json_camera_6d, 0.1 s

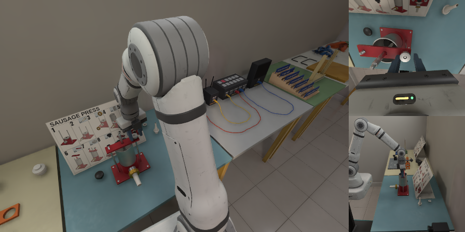R -173 87 723, -1 74 67, 75 -44 49, 36. Base. Camera 775, 0 -74 -67
{"arm": {"position": [-0.173, 0.087, 0.723], "rotation": [-0.659, -0.507, 0.555, 0.752, -0.438, 0.492], "gripper": 0.036}, "base": [0.000, 0.000, 0.000]}

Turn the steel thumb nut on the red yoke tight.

{"arm": {"position": [-0.192, 0.079, 0.732], "rotation": [-0.657, -0.511, 0.554, 0.754, -0.441, 0.488], "gripper": 0.036}, "base": [0.000, 0.000, 0.000]}
